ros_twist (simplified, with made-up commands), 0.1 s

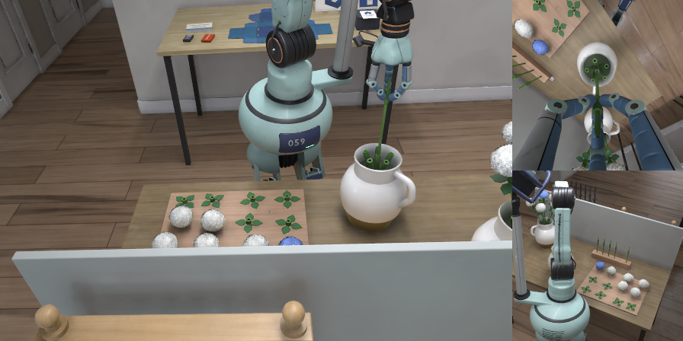R 374 106 410, 2 2 -100, -1 100 2, 7, tips 0 -12 145, 10 6 146, -11 6 146. Base. Camera 1179 -424 930, -76 18 -63, 28 96 -6

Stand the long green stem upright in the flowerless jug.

twist: {linear: {x: 0.000, y: 0.000, z: -0.024}, angular: {x: 0.00, y: 0.00, z: 0.00}}
gripper: {position: 0.000}
thumb: {thumb_x: 0.000, thumb_y: 0.000, thumb_z: 0.000}
index: {index_x: 0.000, index_y: 0.000, index_z: 0.000}
middle: {middle_x: 0.000, middle_y: 0.000, middle_z: 0.000}
cmd_vel: {linear: {x: 0.000, y: 0.000}, angular: {z: 0.00}}
